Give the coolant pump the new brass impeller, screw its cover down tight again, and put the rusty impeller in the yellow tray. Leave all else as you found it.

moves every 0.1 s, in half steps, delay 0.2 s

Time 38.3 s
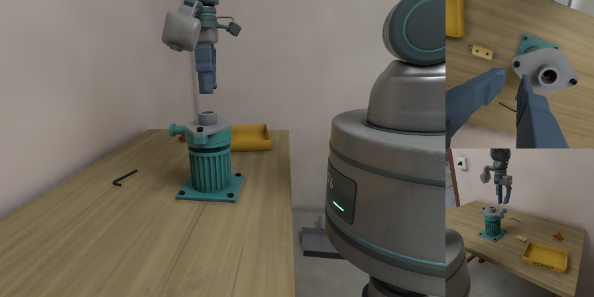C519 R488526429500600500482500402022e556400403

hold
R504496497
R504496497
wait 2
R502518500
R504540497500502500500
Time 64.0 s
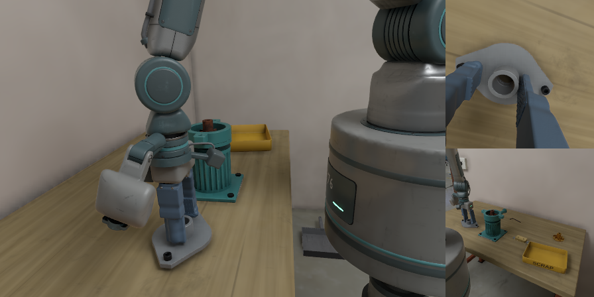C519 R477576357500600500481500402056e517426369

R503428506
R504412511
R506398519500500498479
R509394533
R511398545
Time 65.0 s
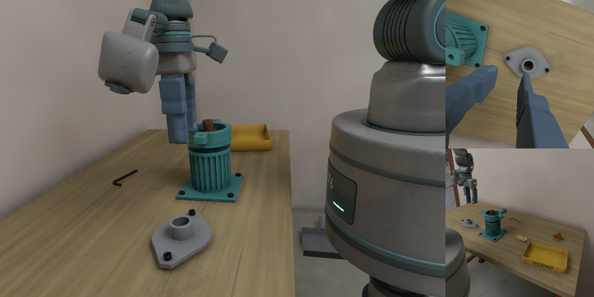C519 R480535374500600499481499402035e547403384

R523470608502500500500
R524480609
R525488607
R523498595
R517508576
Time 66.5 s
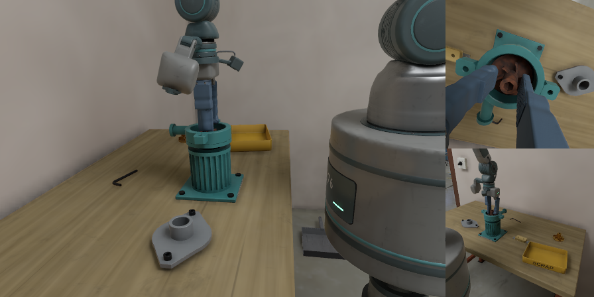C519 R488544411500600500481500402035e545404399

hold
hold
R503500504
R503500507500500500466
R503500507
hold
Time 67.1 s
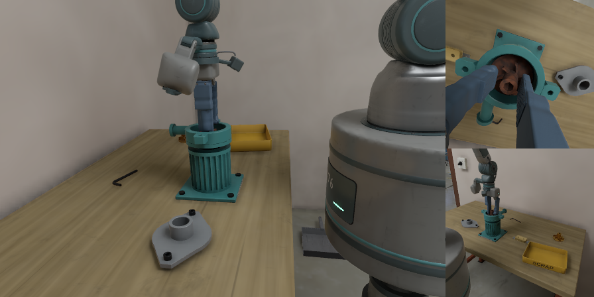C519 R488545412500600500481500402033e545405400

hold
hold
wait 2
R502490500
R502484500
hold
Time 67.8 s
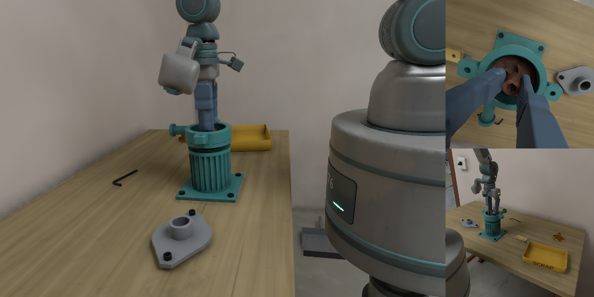C519 R488545412500600500481500402023e545405400

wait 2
R502490500
hold
R502486500
R502482500
R502476500
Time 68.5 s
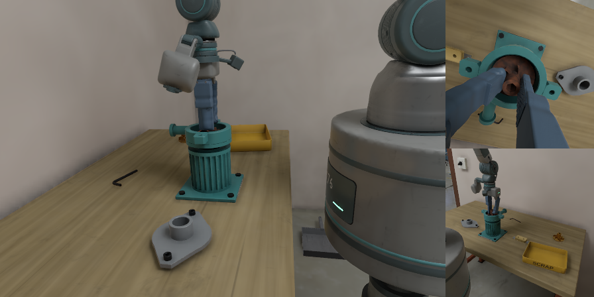C519 R488544412500600500481500402023e546404400

R502474500
R502468500
R502450500
R506448509
R512460528
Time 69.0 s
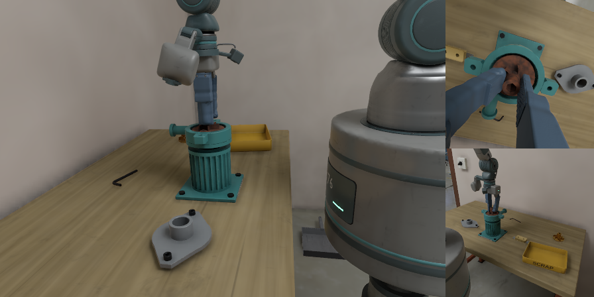C519 R488539412500600500481500402023e551402398

R521482557
R529492586
R536496603
R540498610
R540500610
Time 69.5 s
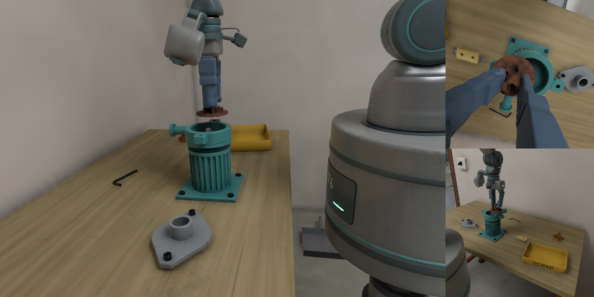C519 R492533425500600499481499402023e556401403

R538502611
R538506609
R538508609
R540512608
R540516608
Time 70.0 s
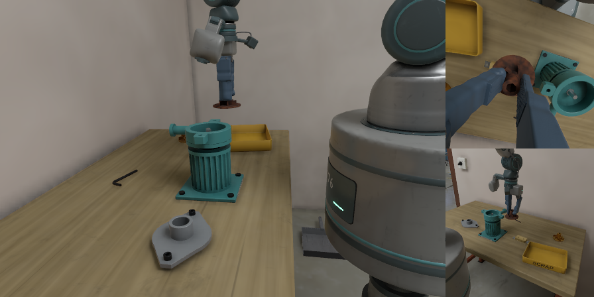C519 R501534452500600499481499402023e556403415

R540524606
R537530603
R536540599
R533550595
R531564584
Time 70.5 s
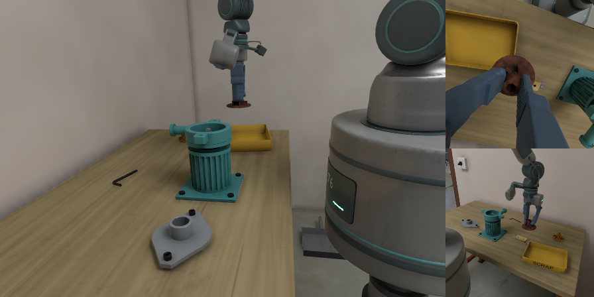C519 R510541479500600499481499402023e554410431

R523578567
R517578544
R509566523
R504542507
R502518500
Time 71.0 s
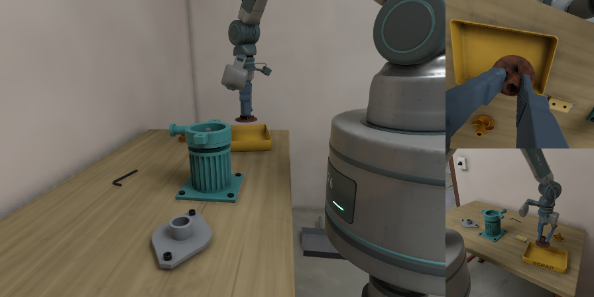C519 R516559497500600499481499402023e550422448

hold
hold
R504514497
R504534497
R504546497
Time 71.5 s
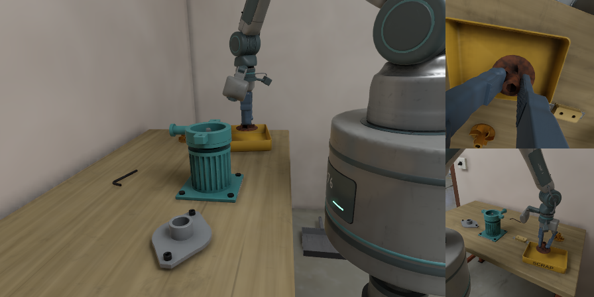C519 R516564497500600500481500402023e549424450

R502542498
R502534498
R502530498502500502514
R502514498
R502504498500500500500
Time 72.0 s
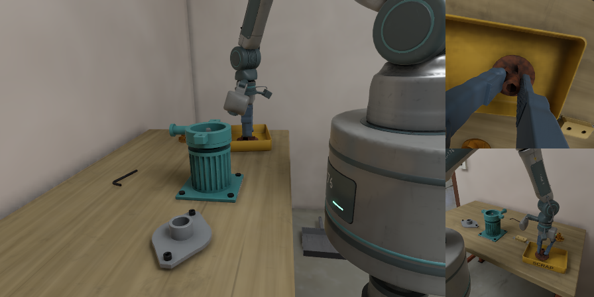C519 R516576497500600500481500402023e545430455

R502496498
hold
hold
R501494494
R500488492
R500472492
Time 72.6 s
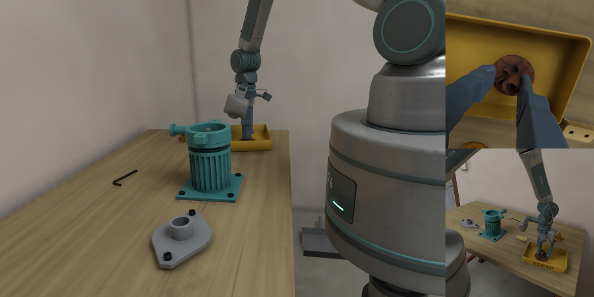C519 R516576497500600500481500402037e545431455

R501458496
R500446498
R492444502
R467452510
R441466520
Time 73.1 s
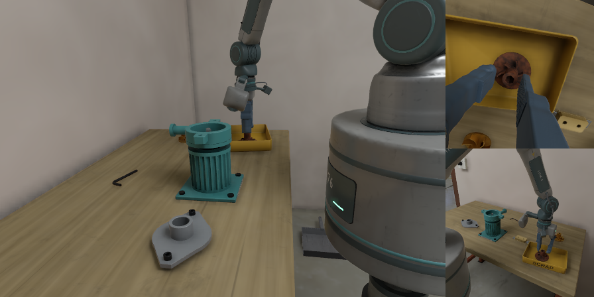C519 R516568496500600500481500402037e548425450

R414478529
R403484535
R397490536
R397492536
R397496536
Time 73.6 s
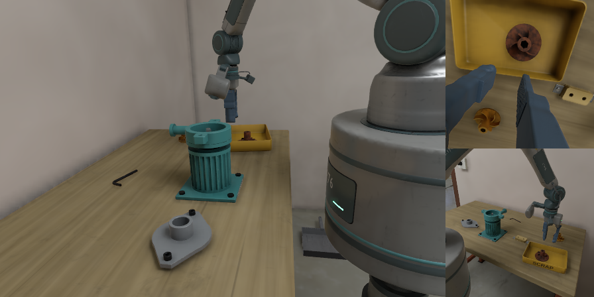C519 R497561503500600500481500402037e539431451

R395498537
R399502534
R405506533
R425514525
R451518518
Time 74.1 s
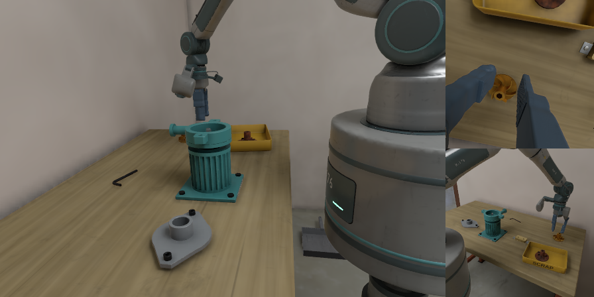C519 R471561512501600499481500402037e526448455

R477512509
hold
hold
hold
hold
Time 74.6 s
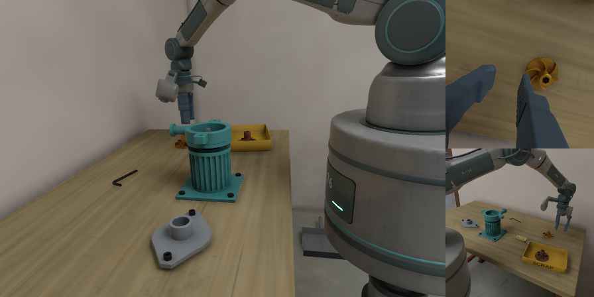C519 R462565515500600500481500402037e522455456

R500490478
R497484456
R495476434
R496480429
R498498437
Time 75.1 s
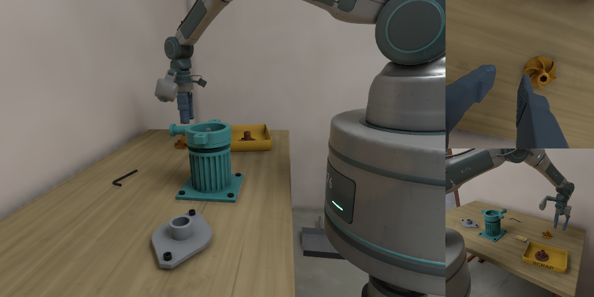C519 R461563510500600500482500402037e522450452

R499522451
R501550471
R501564484
R503560493
R502544498
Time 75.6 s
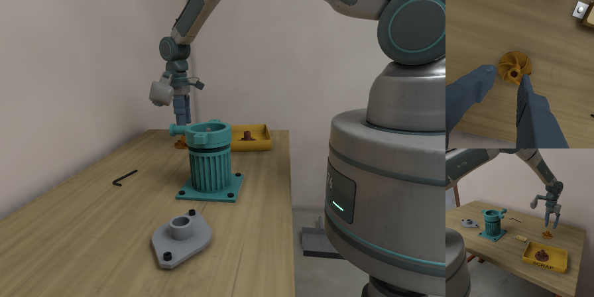C519 R460568498500600500481500402037e520449449

R502524502
R503512506
R503502506
hold
hold
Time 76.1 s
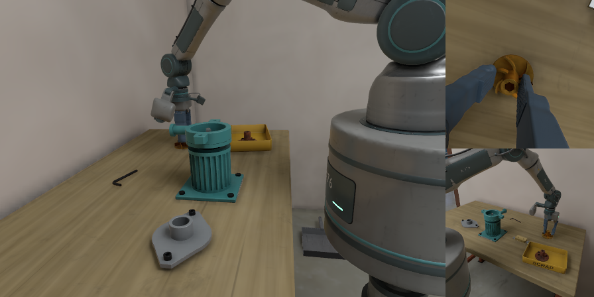C519 R460577499500600500481500402037e518454450

R502498498500500500463
hold
hold
hold
hold
hold
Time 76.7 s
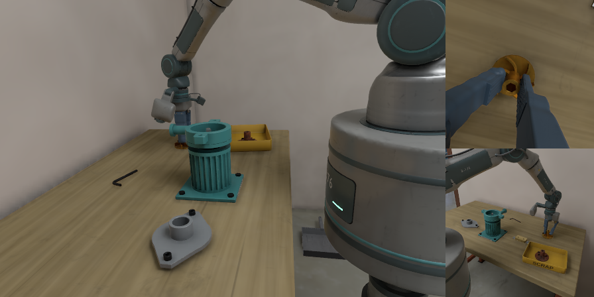C519 R460577499500600500481500402023e518454450

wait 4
R504494497
hold
hold
hold
R502474498
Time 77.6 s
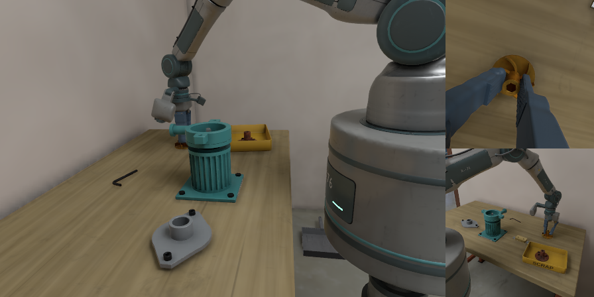C519 R461577499500600500481500402023e518453450

R501450496502502500500
R504418489502504502500
R508398478500506500500
R514390460500508500500
R519396445500510500500
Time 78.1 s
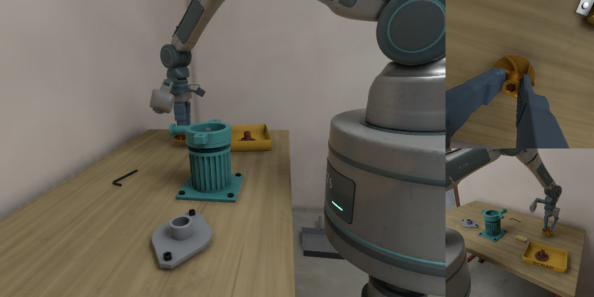C519 R461565497500600500479500402023e522444447

R524410427500510500500
R526420415500508500500
R530434405500508500500
R531444397500508500500
R535456393499508498500
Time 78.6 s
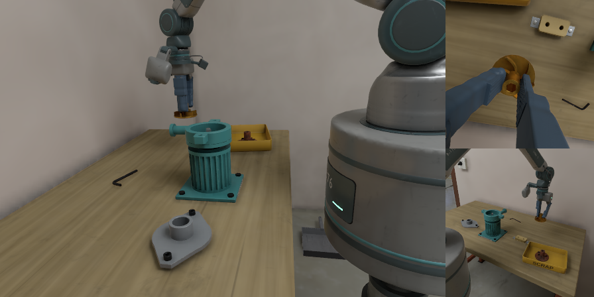C519 R467544479499600501472500404023e531424433

R535462392497508499500
R535470389497508499500
R533474389500510500500
R535480387500510500500
R536484387500508500500
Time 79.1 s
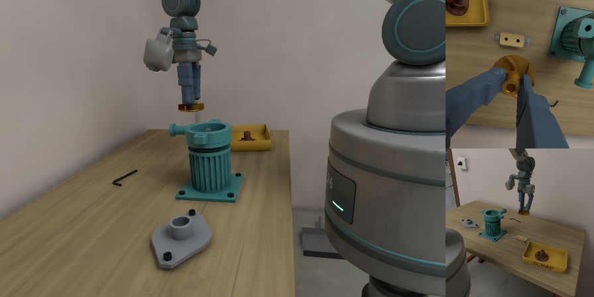C519 R475536453500600501464500407023e540411417

R536488388497508499500
R535490387497508499500
R534494389497508499500
R533496395500508500500
R528502414500508500500
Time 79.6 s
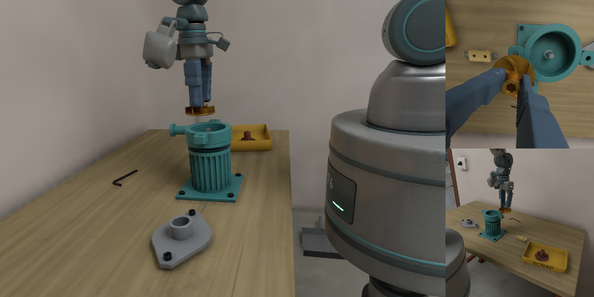C519 R484534425500600500457500410023e549403403

R519506439
R511506469
hold
R502496499
hold
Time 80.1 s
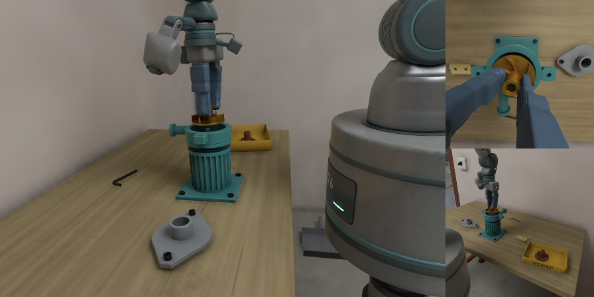C519 R488536412500600500454500411023e551401398

hold
hold
hold
R502496499
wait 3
R500506500500502500500
R501518502500504500500
R501524502
R503520501
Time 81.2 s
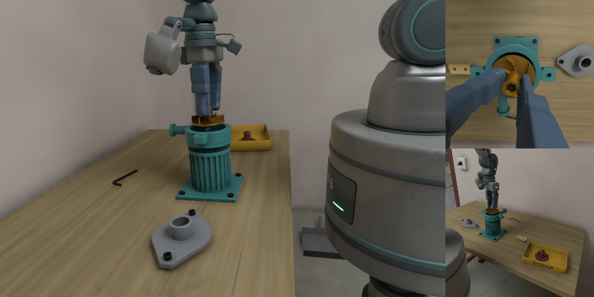C519 R488537412500600500454500411023e549402399

R502516499
R502516499
R502518499
R502518499
R502518499
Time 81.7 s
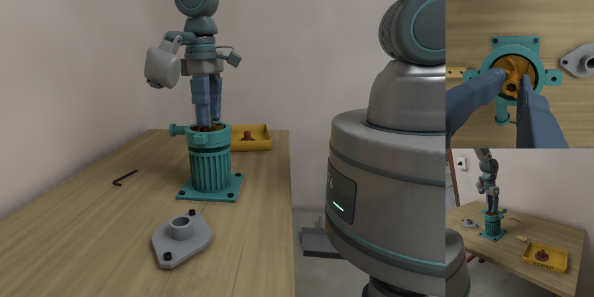C519 R487543412500600500453500412023e545404400

R502514499
hold
hold
R502504499
R504494498
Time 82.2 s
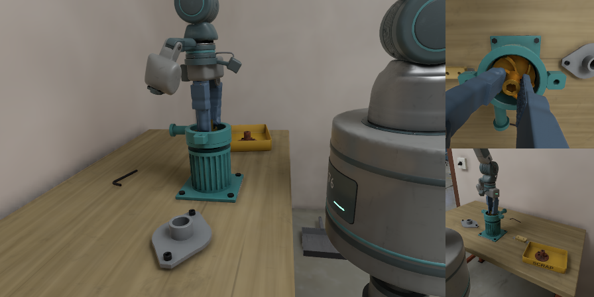C519 R487545412500600500453500412023e544405400

R504492500
hold
hold
R502498499
R502504499502500499512
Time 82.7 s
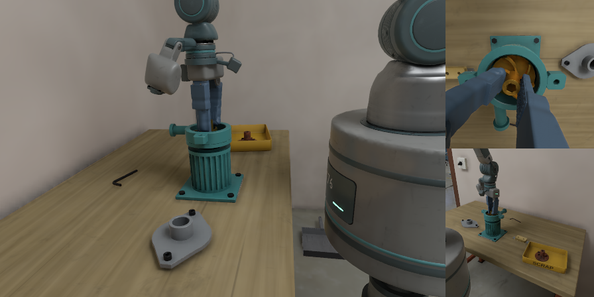C519 R487545412500600500453500412023e544405400

hold
R502504499500500500500
hold
hold
hold
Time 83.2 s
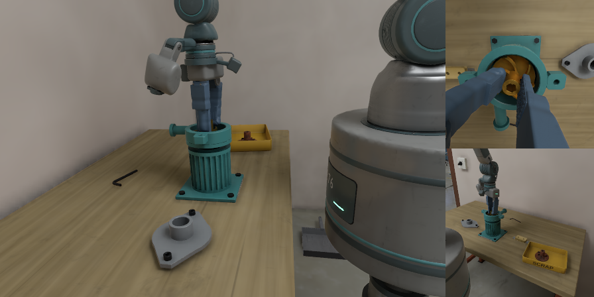C519 R487545412500600500453500412027e544405400

hold
R501498497
R499492494
R501474493
R502454495
R502442495
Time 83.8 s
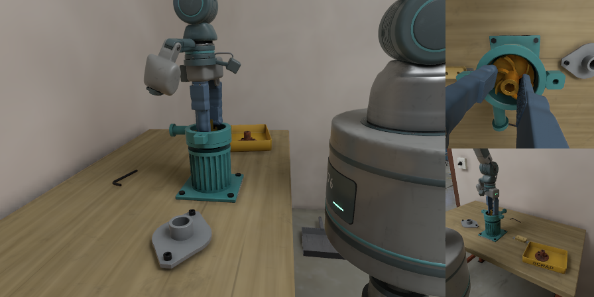C519 R487544411500600500453500412035e545404399

R500444487500498500520
R493456458500494500500
R488472427500490500500
R481488399500488500500
R480498387500486500500
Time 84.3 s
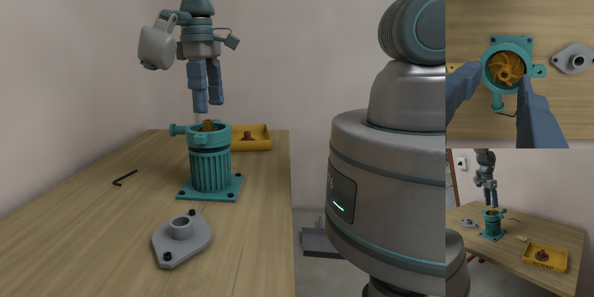C519 R486532404500600500456500410055e553401395

R480508383500486500500
R481518384498486501500
R481534389497486499500
R482548396497486499500
R482568409498486501500
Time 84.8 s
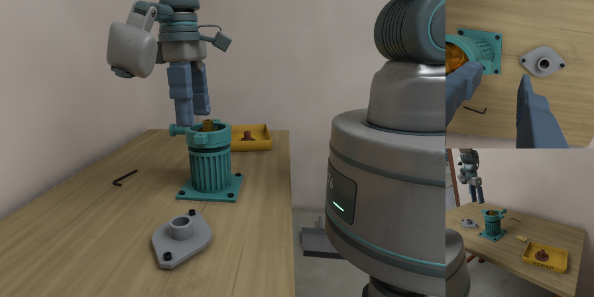C519 R481536376500600501467501406055e547403384

R487584422498486501500
R492598444498486501500
R494602462496488501500
R497588480497490503500
R501564494498492502500
